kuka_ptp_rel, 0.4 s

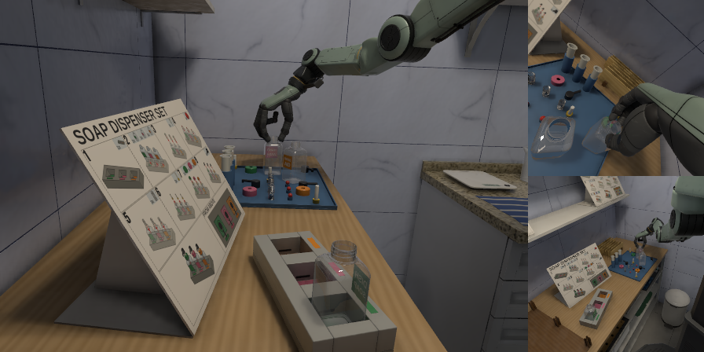R joints 38 52 35 36 -75 -74, 716 -340 126, 1 1 -100, 86 51 1, 26, tips 19 33 148, 31 77 150, 8 78 149, -14 49 74. Torso joints 715. Base. Camera 295 766 341, 36 -89 -28, -92 -39 4

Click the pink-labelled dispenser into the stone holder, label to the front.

PTP_REL {A1 -0.02, A2 -0.13, A3 0.10, A4 0.00, A5 0.05, A6 -0.01}
GRIP(10.6)
SET_thumb({thumb_x 0.7, thumb_y 2.3, thumb_z -0.1})
SET_middle({middle_x 0.0, middle_y -1.2, middle_z 0.3})
SET_ring({ring_x 0.0, ring_y 1.9, ring_z -3.0})
SET_torso({t1 32.7})
